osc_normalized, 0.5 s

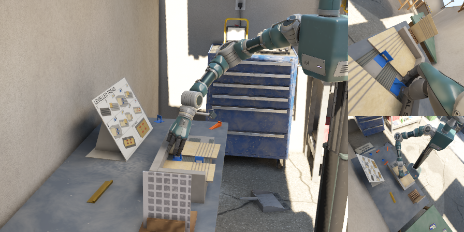R 539 -214 102, 27 -15 -95, 47 88 -1, 0, tips 15 39 124, 24 52 125, 7 52 125, -10 40 64, -21 40 58. Base. Camera 1114 1320 809, -32 -89 -32, -94 34 1

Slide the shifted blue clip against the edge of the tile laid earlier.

[0.003, -0.004, -0.006, 0.030, -0.029, 0.000, 1.00, 0.000, 0.000, 0.000, -0.001, -0.008, 0.001, 0.000, 0.000, 0.000, 0.001, -0.001, -0.023, 0.002, 0.000, -0.019, 0.000, 0.000, 0.000]
